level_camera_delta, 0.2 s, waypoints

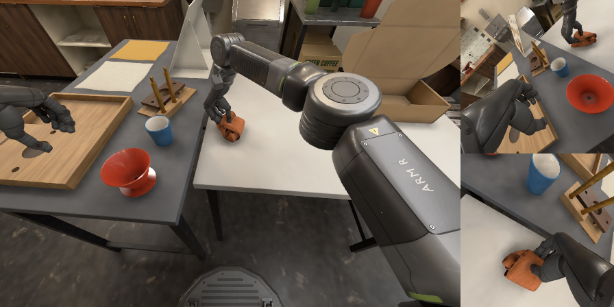R -15 403 465, 43 90 -9, -88 44 19, 11, tips 15 36 124, 21 61 126, 3 62 126, -13 63 124, -29 64 111. L -358 261 252, 0 100 0, -21 0 -98, 39, tips 15 -20 124, 21 -74 125, 4 -73 126, -13 -74 122, -27 -76 109. Base. Head 0 43. Camera 423, 0 78 62, 100 0 0

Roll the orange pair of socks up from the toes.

R498498501500500500530t501481500i500516499m501512499r501508498l501509499 L500500500t500500500i500500500m500500499r500499500l500500500 B500500500
